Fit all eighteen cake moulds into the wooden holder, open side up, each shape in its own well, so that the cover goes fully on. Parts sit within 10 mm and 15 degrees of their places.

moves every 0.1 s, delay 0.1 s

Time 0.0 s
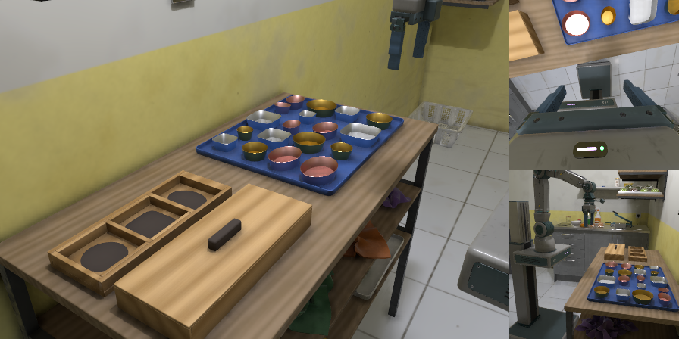C528 R578557477500600500564500577110e639473420

hold
B504500501
B515500504
B530500509
B543501513
B553501515
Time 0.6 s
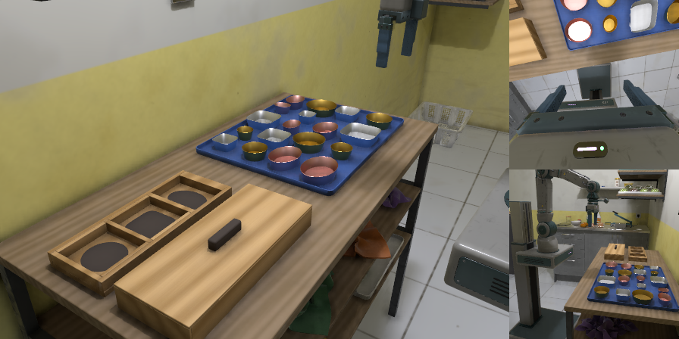C528 R571556481500600500563500578110e634473424

B558501515
B558501515
B554501515
B547501513
B536500509
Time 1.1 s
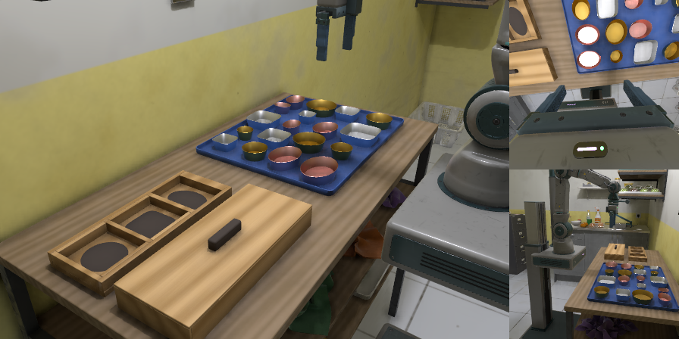C528 R542557495500600500558500581110e610473441

B522500505
hold
hold
hold
hold
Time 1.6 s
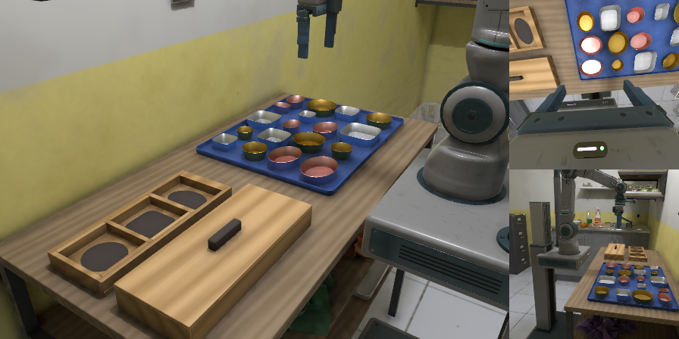C528 R536556499500600500557500582110e601473447

hold
hold
hold
hold
R501508511500500500460
R502517523500500500460
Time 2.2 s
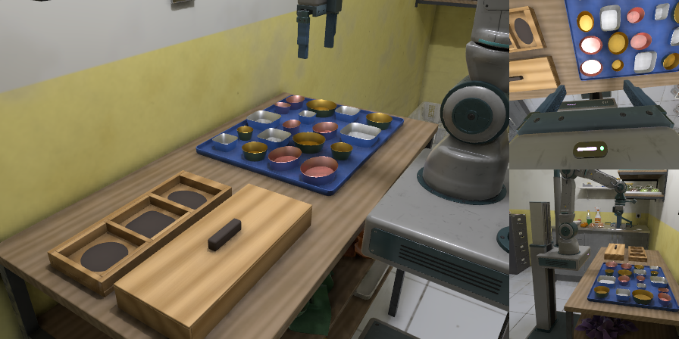C528 R535557499500600500557500582110e601473447

R503528537499499500460
R504535546500499500477
R505538551
R505538552
R505538551
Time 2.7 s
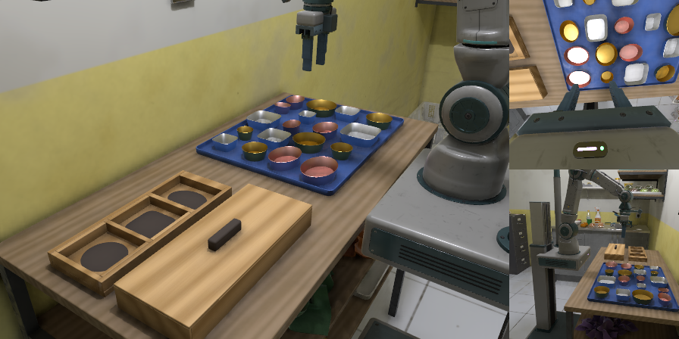C528 R537572519500600499556500583057e588475460

R505538551
R505538551
R505539551
R505539551
R505538551501499501500
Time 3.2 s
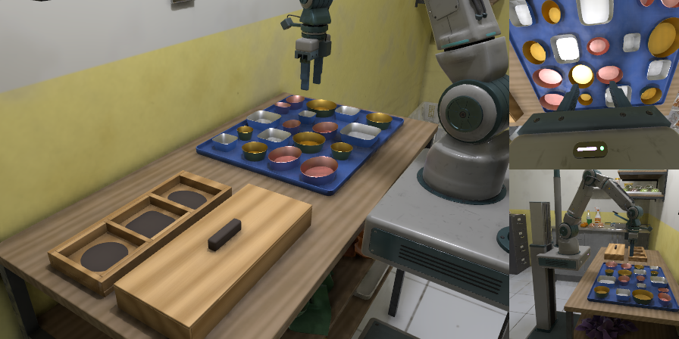C528 R539593547500600499556500583057e574486483

R505538551
R504537549
R503530540
R502521529
R500510515
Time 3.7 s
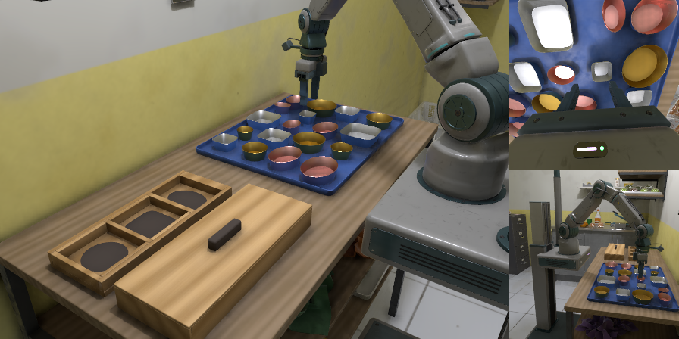C528 R542612573500600499556501583057e569504506

hold
hold
hold
R499505500
R499511501
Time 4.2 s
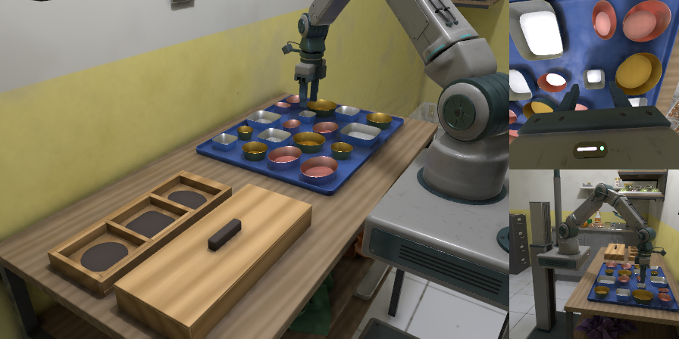C528 R542615577499600500556500583057e568508509

R499517501
R500519500
R500515499
R500508500
R500503500
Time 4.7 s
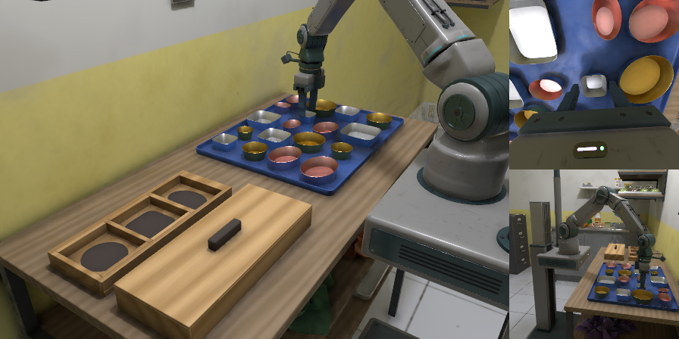C528 R541623577499600500556500583057e567512512

R500501500
R500500500500500500484
hold
hold
hold
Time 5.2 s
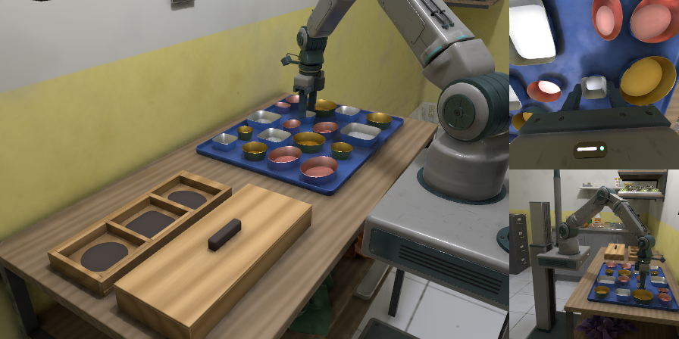C528 R541624577499600500556500583047e567512512

R500499500
R500494500500500500492
R500488500
R500481500
R500478500
R500484500
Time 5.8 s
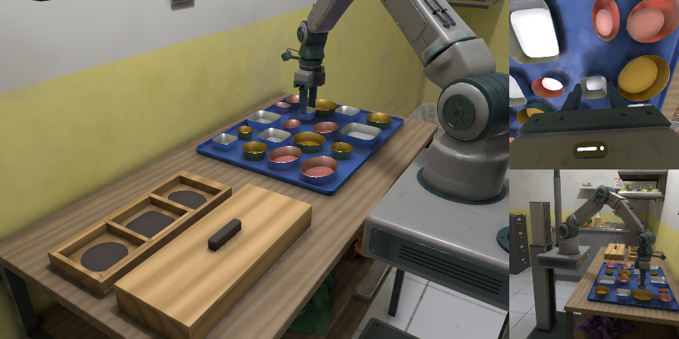C528 R541619577499600500556500583047e568510511

hold
hold
hold
R490494492
R479490484
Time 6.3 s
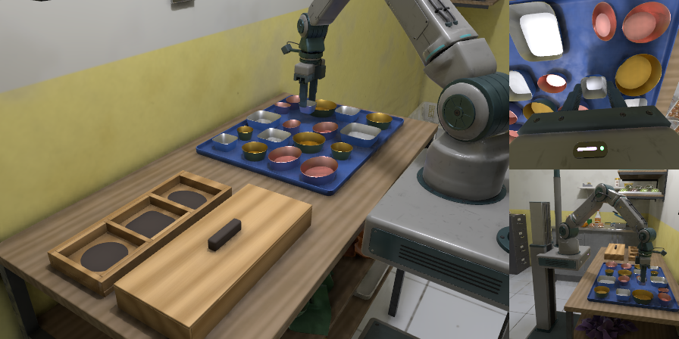C528 R541615577499600500556500583047e568508509

R466492474500499499500
R458497468
R454500465
R453500464
R454500464
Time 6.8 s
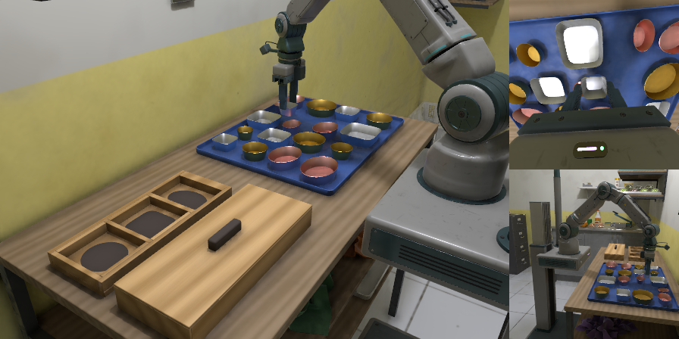C528 R523612563500600500555500583047e560505500

R454500465
R454500465
R454500464
R454500464
R455500466
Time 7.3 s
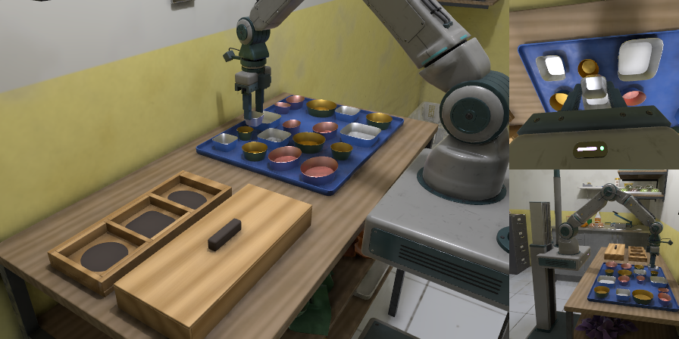C528 R497612543500600500555500583047e548506490

R463499473
R474498480
R487499490
hold
R500500500
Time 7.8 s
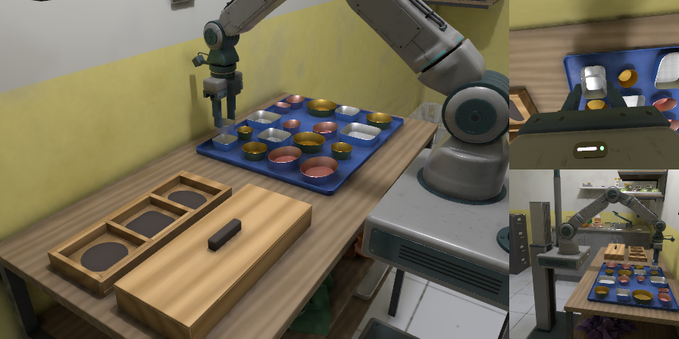C528 R481612530500600500555500583047e540509484

hold
hold
hold
R501509500
R500517500
R500521500
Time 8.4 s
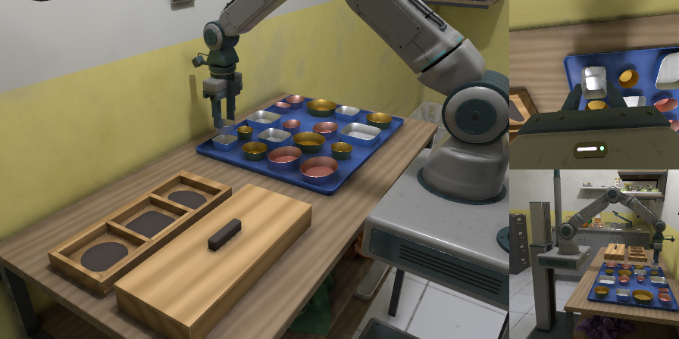C528 R481613530500600500555500583047e540510484

R500520500
R500515500
R500508500500501500520
hold
hold
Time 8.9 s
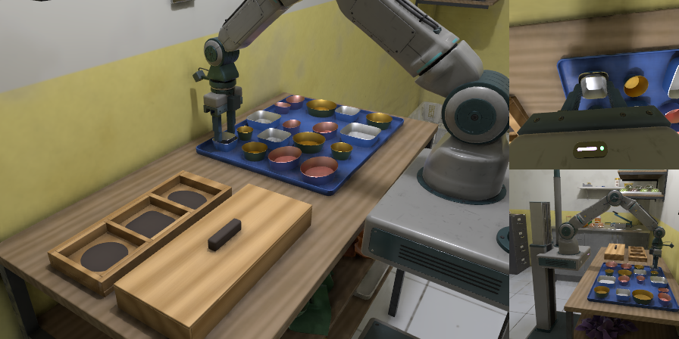C528 R480622530500600500556500583047e537514486

hold
R500501500
R500504500
R500506500
R500504500
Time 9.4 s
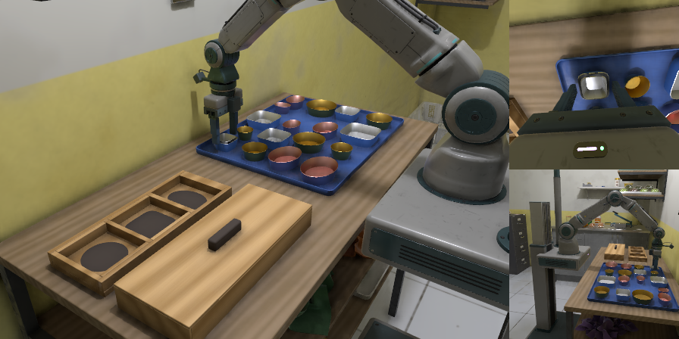C528 R480623530500600500556500583067e537514486

R500501500500500500485
hold
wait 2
R500499500500500500493
R500494500
R500488500
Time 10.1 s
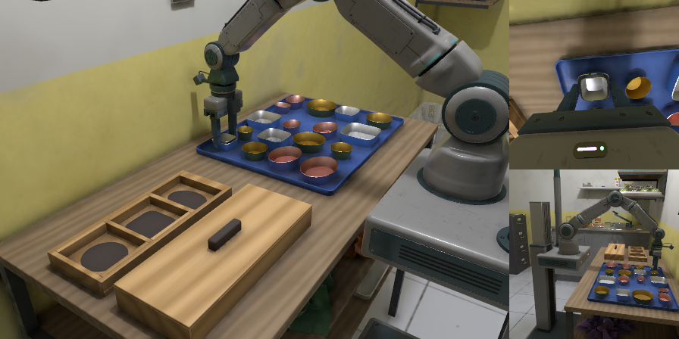C528 R480624530500600500556500583057e537515486

R500481500
R502477501
R512479507
R524485514
R538492522
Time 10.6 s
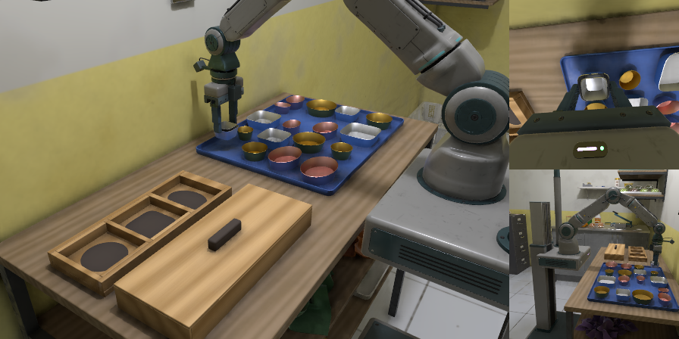C528 R482614531500600500556500583057e540509485

R549497528
R553499531e524488513
R554499531e523490513
R553500531e524492514
R554499531e525493516
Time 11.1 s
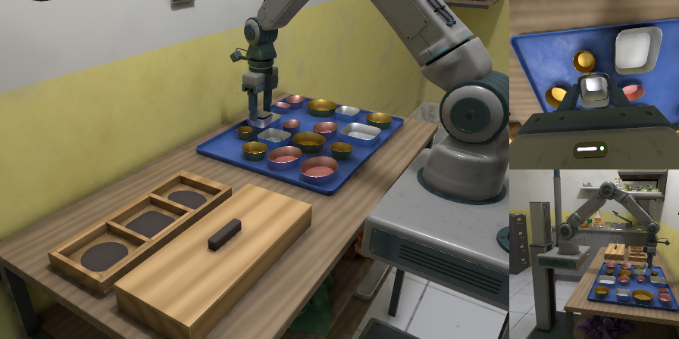C528 R508612546500600500556500583057e553502491

R554500531500500500500e525495516
R553500530
R553500530
R553499531
R554500531
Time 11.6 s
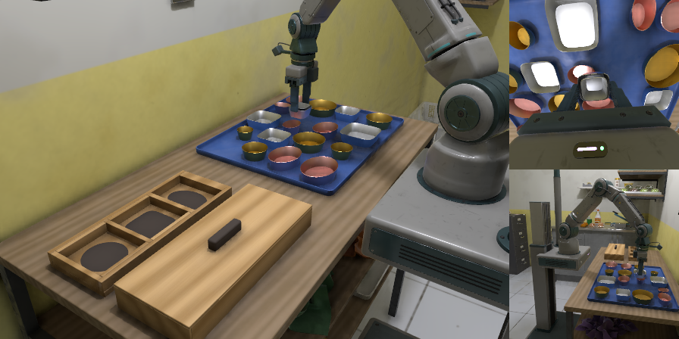C528 R537612563500600500556500583057e567500500

R554500530
R553499530
R551499529
R542499524
R530499517
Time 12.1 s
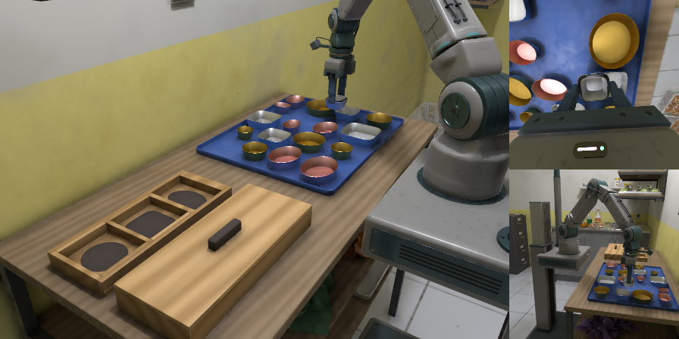C528 R566612580500600500556500583057e580503510

R516499509
hold
hold
hold
hold
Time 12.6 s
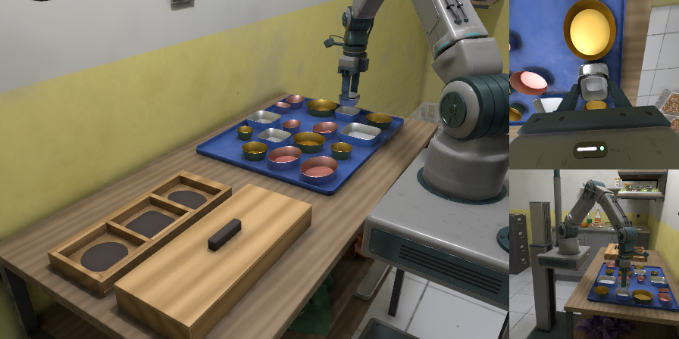C528 R574612585500600500556500583057e584504513

R499508500
R499516500
R499521501
R500520500
R500515500
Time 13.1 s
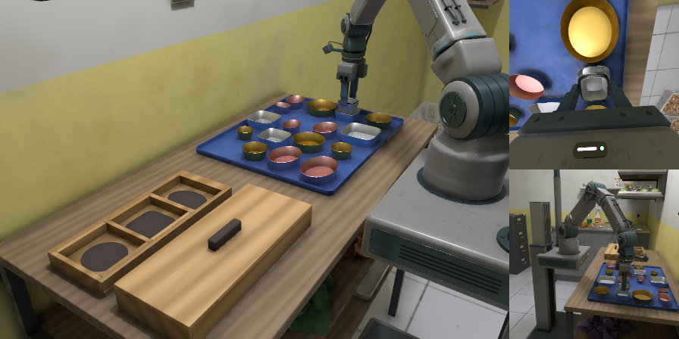C528 R574617585500600500556500583057e584507515

R500508500500500500520
hold
hold
hold
R500501500
R501504500
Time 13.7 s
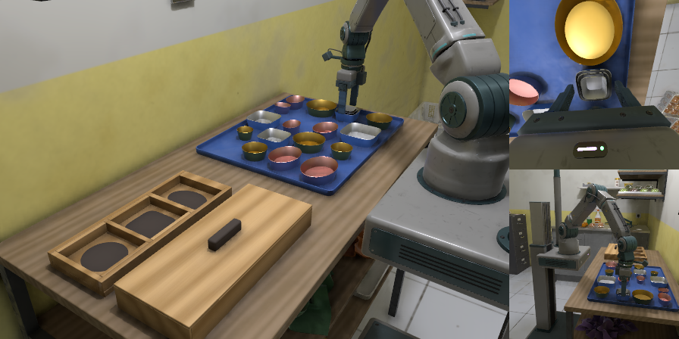C528 R574622585500600500556500583077e583509517

R501506500
R500504500
R500502499500500500485
hold
R500500500
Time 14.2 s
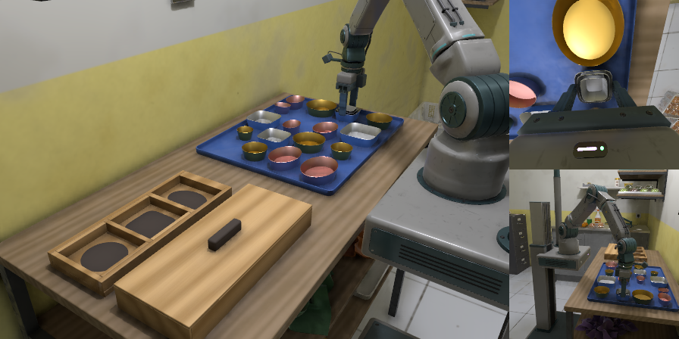C528 R574624585500600500556500583068e583510517

hold
R500499500500500500492
R500494500
R500488500
R500481500
R499476499
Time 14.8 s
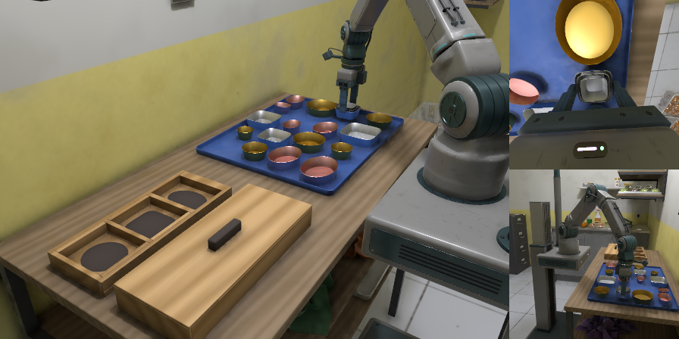C528 R574620585500600500556500583068e584509517

R490479492
R480485484
R467492474
R458497467
R455499464
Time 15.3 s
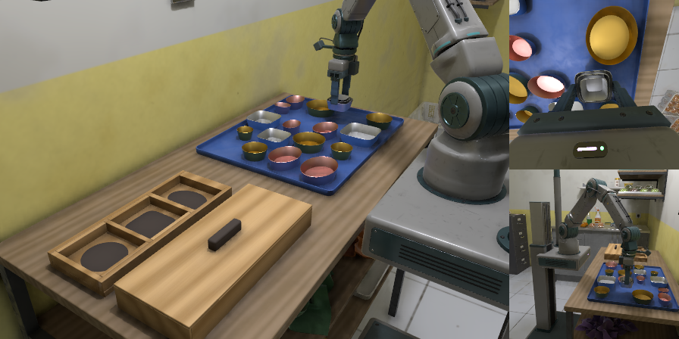C528 R563612576500600500556500583068e580502509

R455500464
R455500464
R454499464
R454499464
R454500464
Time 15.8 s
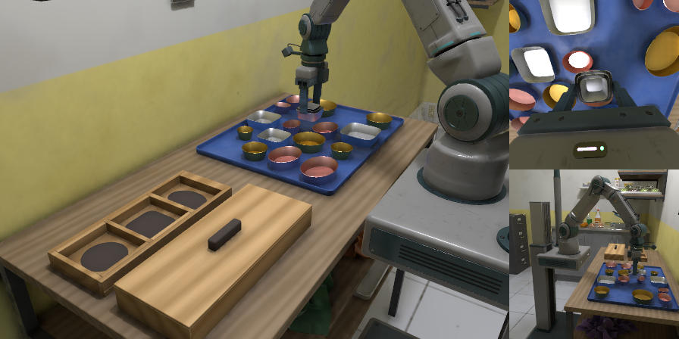C528 R538612556500600500556500583068e569497498

R455500464
R456499465
R464499471e482500482
R475499480
R487499490
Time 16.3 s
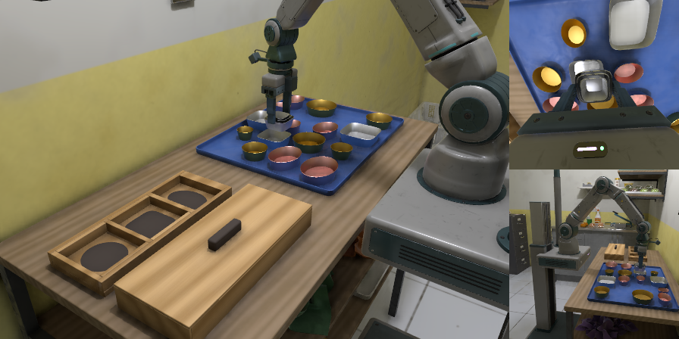C528 R516612538500600500556500583068e558496487

R496499497
hold
hold
R500508500
R500516500
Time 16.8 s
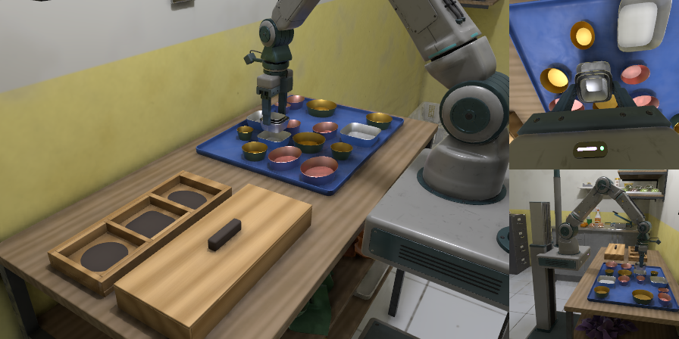C528 R514612537500600500556500583068e557496486

R500521500
R501520500
R501514500
R500508500501500500520
hold
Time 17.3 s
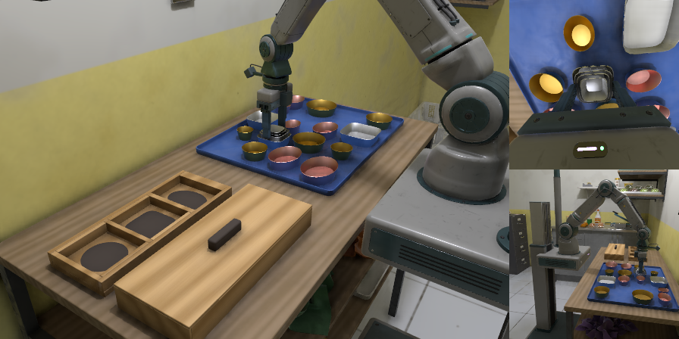C528 R514622537500600500556500583068e554501489

hold
R501500500
hold
R500503500
R500506500
R500505500
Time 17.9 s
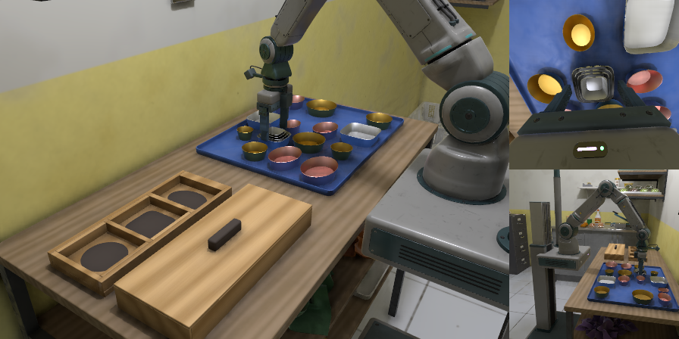C528 R514622536500600500556500583088e553501489

R500502500
hold
R500500500500500500485
hold
hold
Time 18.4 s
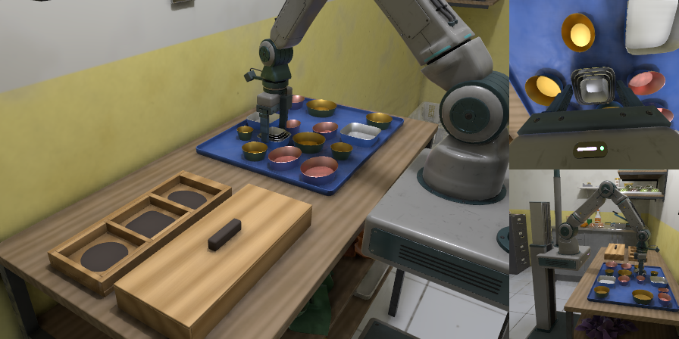C528 R514624537500600500556500583078e553502490

hold
R500497500
R500492500500500500493
R500484500
R500477500
R499476506
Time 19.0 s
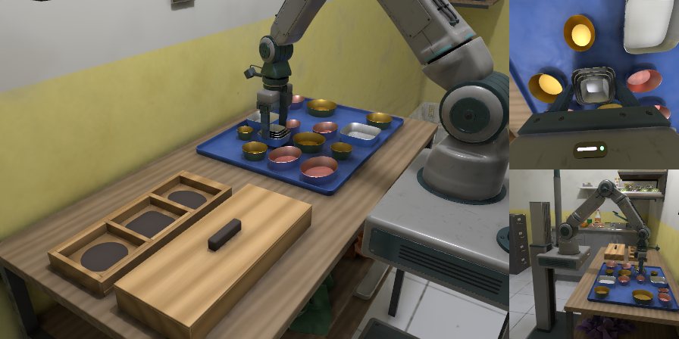C528 R514620537500600500556500583078e554500489

R497481516
R494489530
R492496543
R491500550
R490501552
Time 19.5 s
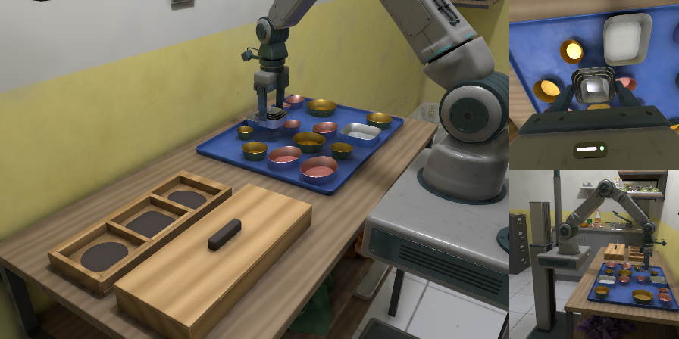C528 R512612549500600500556500583078e555502493

R491499546
R493498535
R496498521
R498499509
hold
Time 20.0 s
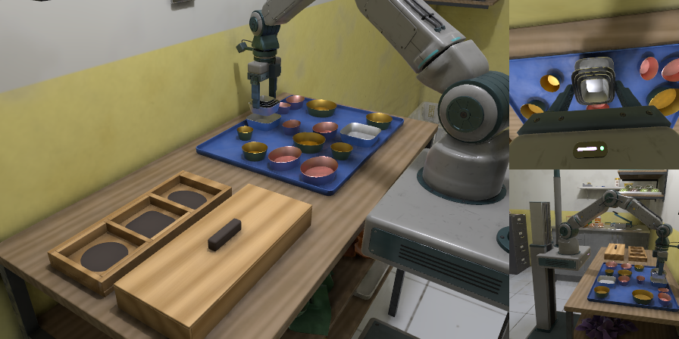C528 R508612570500600500556500583078e552515505

hold
hold
R500508499
R499516499
R499521499
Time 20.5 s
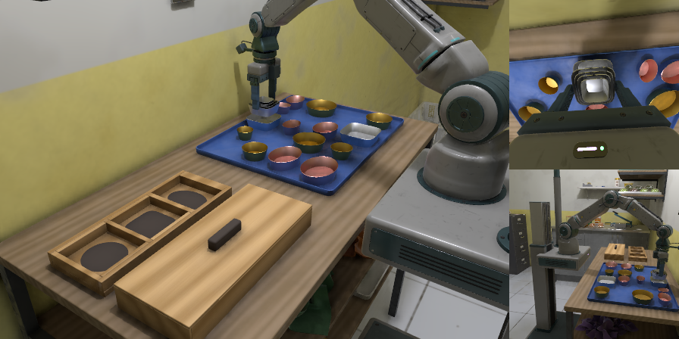C528 R508614570500600500556500583078e552516505

R500519499
R501514499
R500508500500500500520
R500503500
hold
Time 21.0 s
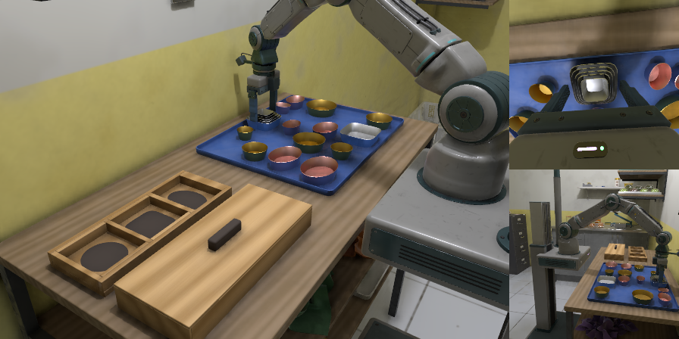C528 R507622570500600500556500583098e550520507

hold
R500501500
R500504501
R501506501
R501505500
hold
